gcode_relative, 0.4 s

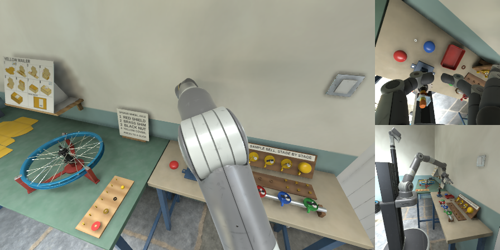R 597 249 188, 7 -18 -98, 40 -90 19, 14, tips 0 -20 158, 30 123 158, 0 17 161, -30 122 159. Base. Camera 24 176 734, 76 17 -62, 22 -98 0

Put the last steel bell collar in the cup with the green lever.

G91 G1 X26.8 Y67.5 Z-78.5 A0.1 B-0.1 C-2.4 S13.8
M100 (ring) 0.0 0.0 0.6
